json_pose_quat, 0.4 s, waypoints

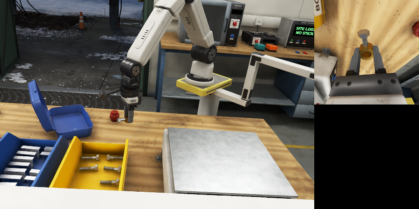R 546 -1 972, 0 0 -100, -31 -95 0, 25. Camera 1117 640 1441, -68 -60 -43, -69 72 8
{"arm": {"position": [0.546, -0.001, 0.972], "rotation": [0.001, 0.988, -0.157, 0.000], "gripper": 0.025}}

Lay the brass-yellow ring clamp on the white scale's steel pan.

{"arm": {"position": [0.542, 0.129, 1.048], "rotation": [-0.001, 1.000, 0.009, -0.002], "gripper": 0.000}}
